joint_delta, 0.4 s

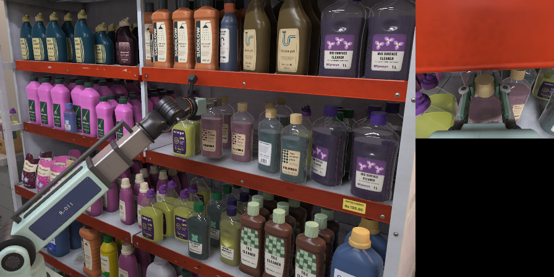R joints 32 127 67 67 45 -47 -34, 679 -252 1315, 100 -1 0, -1 -100 0, 32. Torso joints 467. Base. Camera -413 -1030 1530, 78 57 -25, 59 -81 0

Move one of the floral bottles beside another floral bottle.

R562489507507534497468468 B500500500
